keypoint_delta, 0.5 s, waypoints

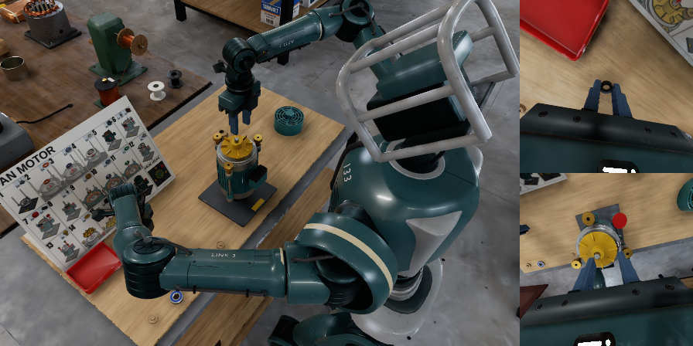R -34 687 756, 0 100 0, 60 0 80, 40. L -301 937 541, -1 100 0, 25 0 97, 21. Base. Camera 979, 2 76 65, 100 -3 0

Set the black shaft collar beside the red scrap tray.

R492501483498500498498500498 L501518500493500481503500520 B500500500
